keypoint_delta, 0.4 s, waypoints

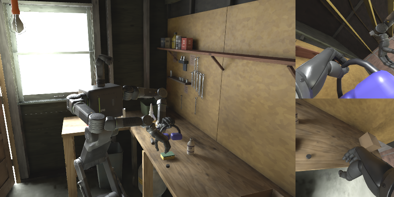R 92 696 1353, 0 100 0, 97 0 -23, 38, tips 15 20 124, 21 74 125, 4 73 125, -12 74 122, -27 75 109. L 169 635 1622, 42 2 -91, 10 99 6, 4, tips 16 -37 124, 21 -55 125, 5 -57 125, -13 -55 122, -28 -54 109. Camera 904, 0 25 97, 100 0 0

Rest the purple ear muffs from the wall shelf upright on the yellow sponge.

R499500500496500501505500499t500499500i500500500m500500500r500500500l501499500 L491585498488495494488505494t499482493i499510496m500506496r501502499l500500500
